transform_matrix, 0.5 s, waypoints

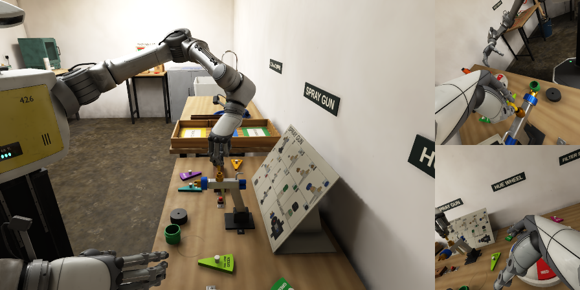R 616 -61 200, -8 84 -53, 97 18 13, 104, tips 9 -10 133, 25 112 135, 6 113 135, -11 113 131. L 604 306 243, 0 0 -100, -1 100 0, 1, tips 17 -41 134, 26 -62 136, 6 -55 134, -12 -46 60. Base. Camera 938 -295 596, -45 80 -40, 87 49 -1
right matrix: -0.209 0.974 -0.083 0.616 0.509 0.181 0.841 -0.061 0.835 0.134 -0.534 0.200; gripper: 0.104; thumb: 0.009 -0.010 0.133; index: 0.025 0.112 0.135; middle: 0.006 0.113 0.135; ring: -0.011 0.113 0.131
left matrix: -1.000 -0.007 0.001 0.604 -0.007 1.000 0.001 0.306 -0.001 0.001 -1.000 0.243; gripper: 0.001; thumb: 0.017 -0.041 0.134; index: 0.026 -0.062 0.136; middle: 0.006 -0.055 0.134; ring: -0.012 -0.046 0.060
base: 0.000 0.000 0.000

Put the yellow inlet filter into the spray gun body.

right matrix: -0.209 0.974 -0.083 0.616 0.510 0.181 0.841 -0.061 0.834 0.134 -0.535 0.200; middle: 0.007 0.113 0.135
left matrix: -1.000 -0.009 0.010 0.605 -0.010 0.996 -0.087 0.310 -0.009 -0.087 -0.996 0.228; gripper: 0.000; thumb: 0.015 -0.046 0.132; index: 0.024 -0.054 0.133; middle: 0.006 -0.057 0.135; ring: -0.012 -0.046 0.061
